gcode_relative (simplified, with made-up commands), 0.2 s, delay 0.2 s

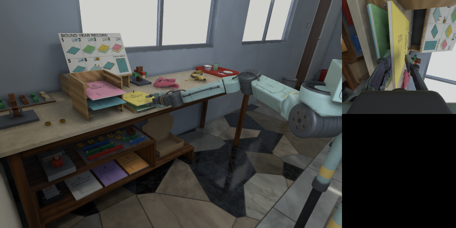R 1010 -256 56, 89 -32 -33, 31 -11 94, 30. Base. Camera 356 731 521, 41 -81 -42, -88 -48 6

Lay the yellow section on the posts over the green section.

G91 G1 X-26.7 Y14.3 Z4.0 A0.2 B0.1 C0.0 S30.0
